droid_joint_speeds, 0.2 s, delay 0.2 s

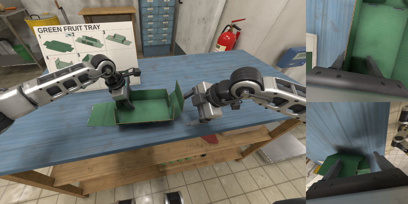R joints 42 67 -50 132 -111 66 -34, 389 -173 60, 35 41 -85, -93 4 -36, 95. L joints 71 26 -77 87 -105 73 -36, 506 36 21, 14 -32 -94, -99 4 -16, 60. Torso joints 359. Base. Head -7 47. Camera 118 -10 412, 68 -9 -73, -13 -99 0

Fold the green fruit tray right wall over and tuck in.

[0.01, -0.02, 0.00, 0.00, -0.01, 0.02, 0.02, 0.02, 0.00, 0.00, 0.00, 0.00, 0.00, 0.00, 0.00, 0.46, 0.000, 0.000, 0.000, 0.00, 0.00, 0.00]
